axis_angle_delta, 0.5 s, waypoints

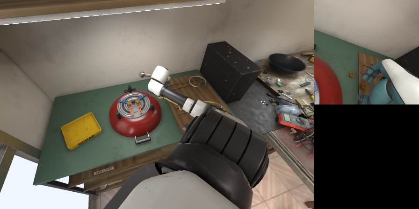R 406 -554 139, 0 -1 -100, 48 -88 1, 32, tips 15 23 124, 23 71 125, 6 70 125, -10 40 66, -21 39 60. Base. Head -51 51. Camera 38 -65 732, 40 -49 -78, -78 -63 0

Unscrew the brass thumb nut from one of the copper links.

position: 2.7 10.8 3.7; rotation: 0.03 0.01 -1.00 15.9; gripper: 3.2; thumb: 0.0 -0.1 0.0; index: 0.0 -0.1 0.0; middle: 0.0 0.0 0.0; ring: 0.0 0.0 -0.1; little: 0.0 0.0 0.0
base: 0.0 0.0 0.0
